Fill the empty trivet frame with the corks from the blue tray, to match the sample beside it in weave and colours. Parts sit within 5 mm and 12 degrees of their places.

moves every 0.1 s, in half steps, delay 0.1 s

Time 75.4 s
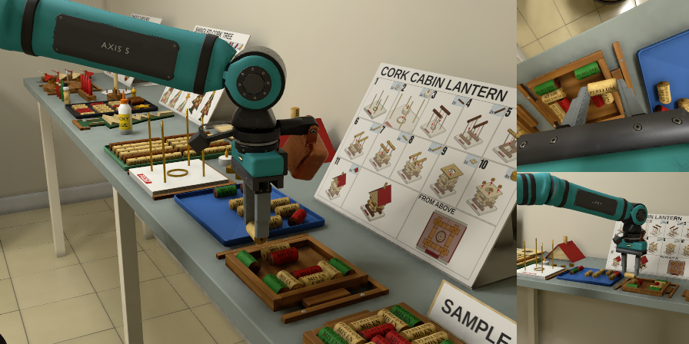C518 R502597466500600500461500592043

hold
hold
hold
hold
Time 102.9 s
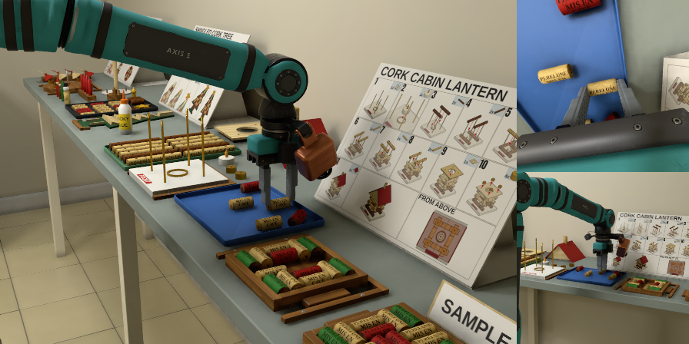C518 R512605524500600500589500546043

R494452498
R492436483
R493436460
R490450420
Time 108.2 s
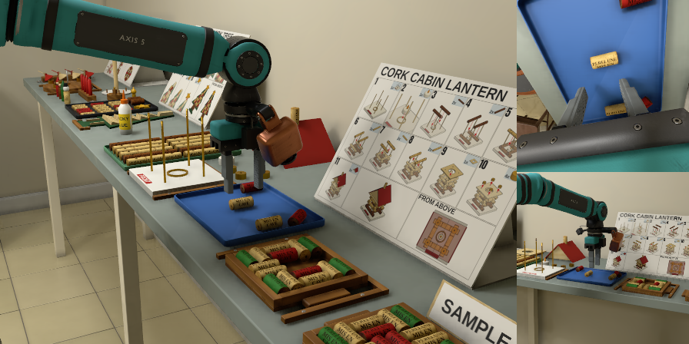C518 R495598521500600499589500546050

hold
hold
hold
hold
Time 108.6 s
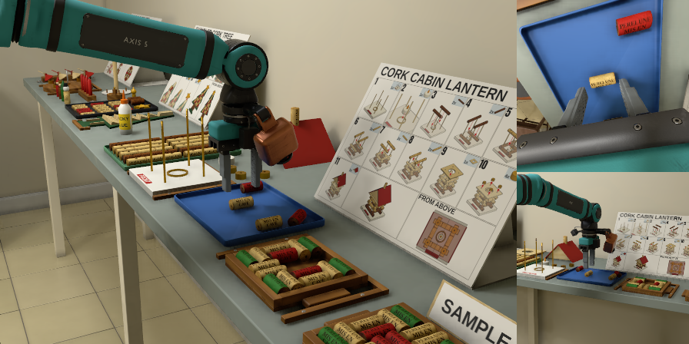C518 R494599526500600499589500546050

hold
hold
hold
R499498498
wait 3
R498514499
R498528499
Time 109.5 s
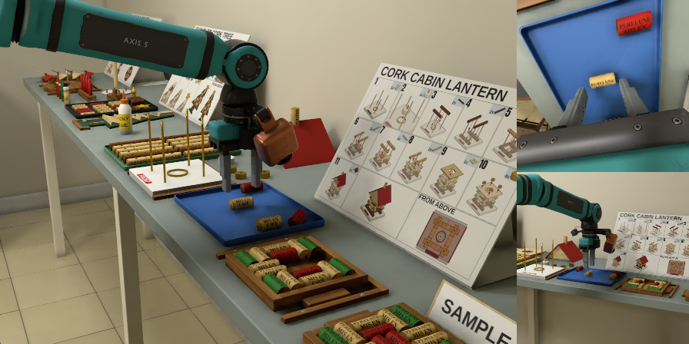C518 R494599525500600500589500546050

R498536499
R500530500
R498520499
hold
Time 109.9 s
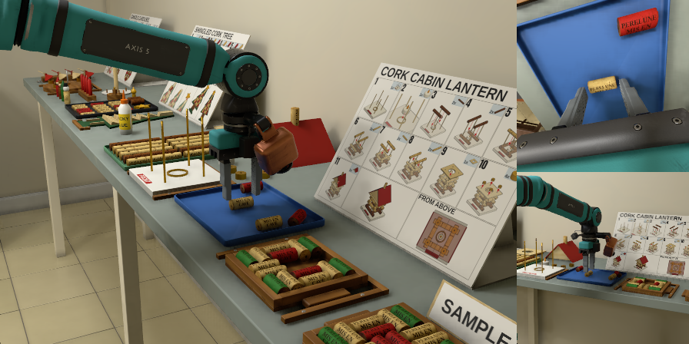C518 R494605525500600500589500546050

R498504499
hold
R498498499502500499490
hold
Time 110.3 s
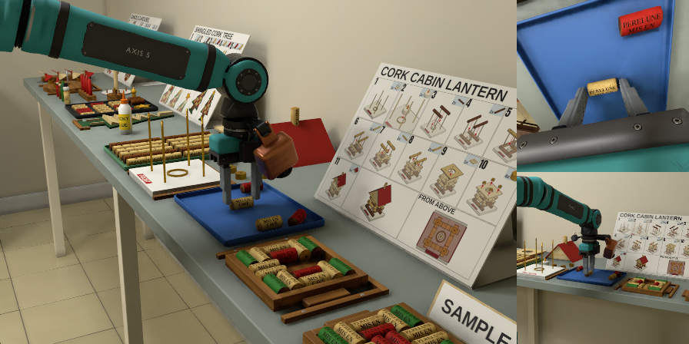C518 R494605525500600500589500546050

hold
R500498500500500500500
hold
R500498500500500500497
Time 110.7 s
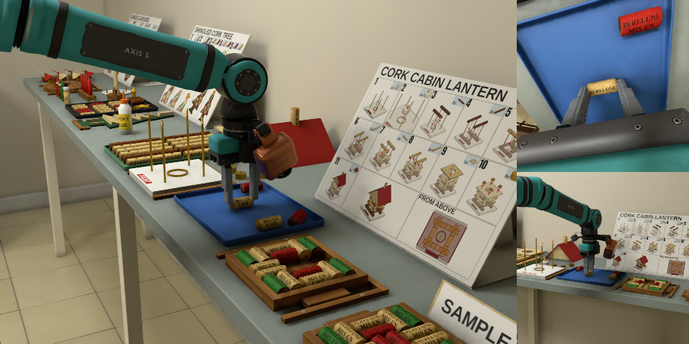C518 R494605525500600500589500546043

R498498499
hold
hold
R498474499
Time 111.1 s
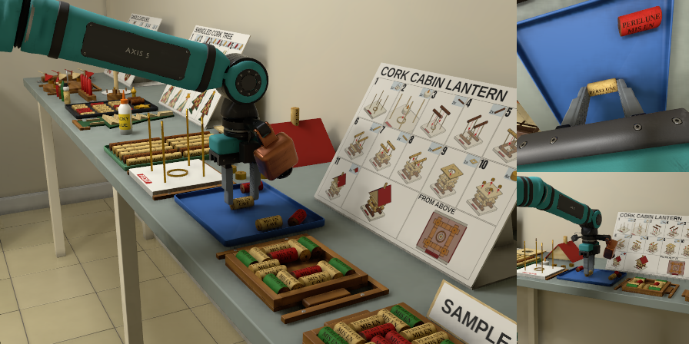C518 R494605525500600500589500546043

R499452496
R505436483
R516438461
R535452423
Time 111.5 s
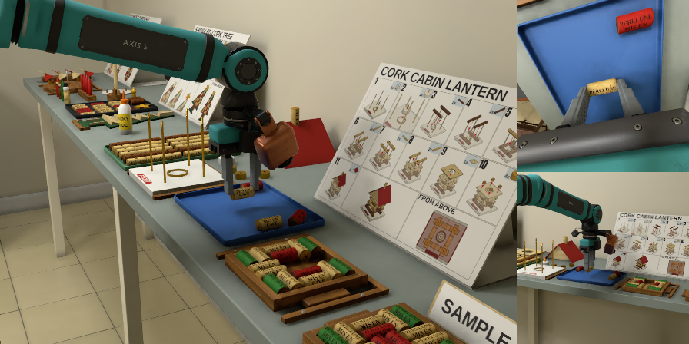C518 R496597522500600501589499546043

R552466388
R565480363
R571490350498500499500
R572496346
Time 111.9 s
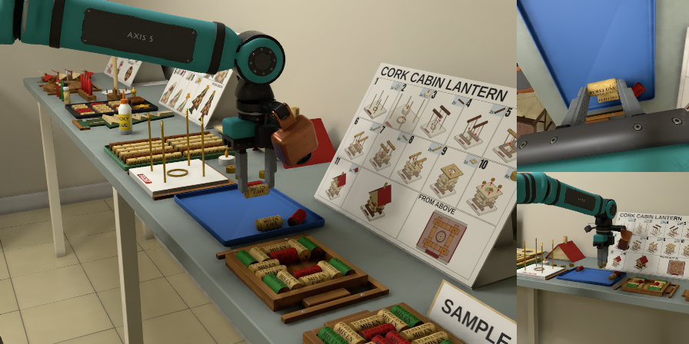C518 R504594505500600501589499546043

R573498344
R573498344
R572500346
R571508352
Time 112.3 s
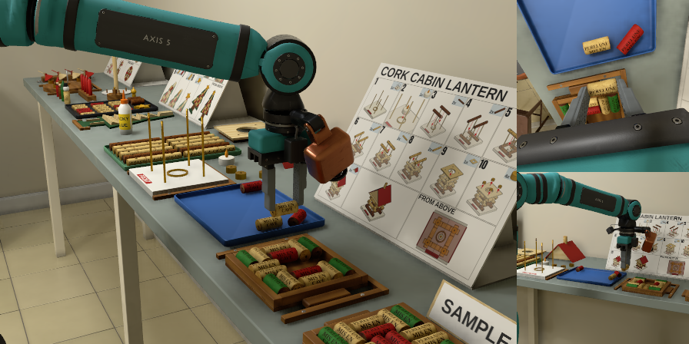C518 R516594482500600501589500546043

R565516365
R551522392
R536520421
R520512454
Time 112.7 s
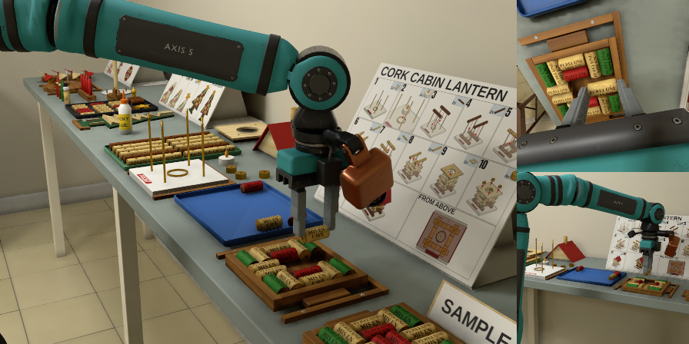C518 R525597464500600501589500546043

hold
R502500492
hold
hold
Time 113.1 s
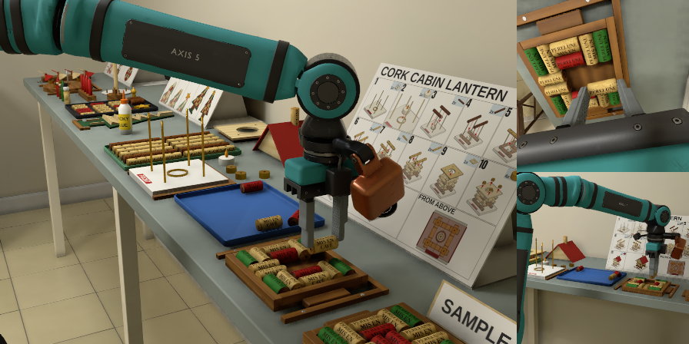C518 R526597461500600500589500546043

R498514499
R498530501
R499538502
R499534502
R499524502
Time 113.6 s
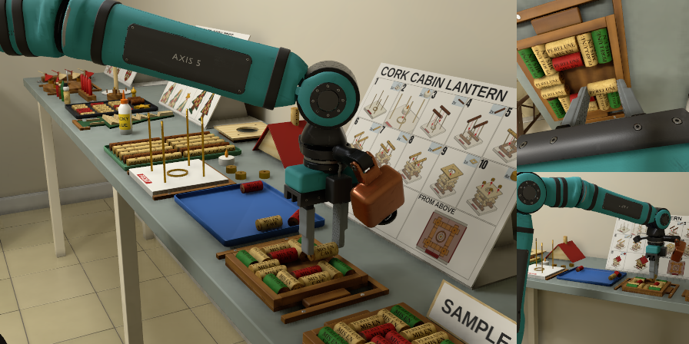C518 R526602461500600500589500546043

R498514501
hold
R498502501500500500510
R498498501500500500507
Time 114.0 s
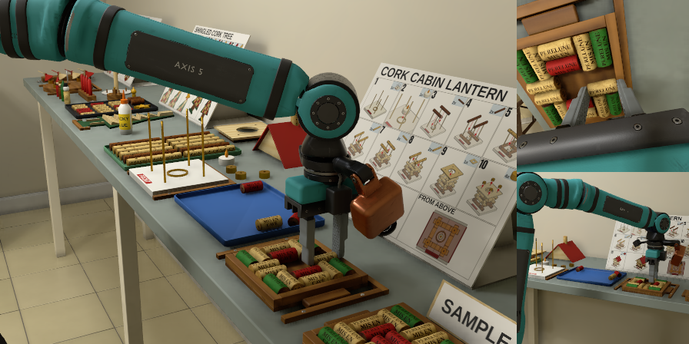C518 R526605461500600500589500546043

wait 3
R498498499
hold
hold
R498482499
R497466503
